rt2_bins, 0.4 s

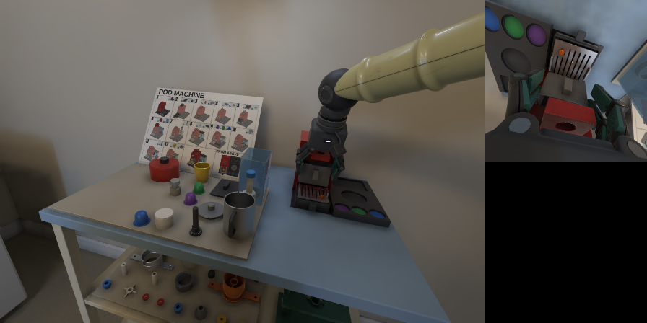R 877 -332 101, 34 0 -94, 2 100 1, 83. Camera 280 -238 341, 91 18 -38, 22 -97 7

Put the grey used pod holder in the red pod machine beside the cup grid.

0 129 128 128 128 128 128 89
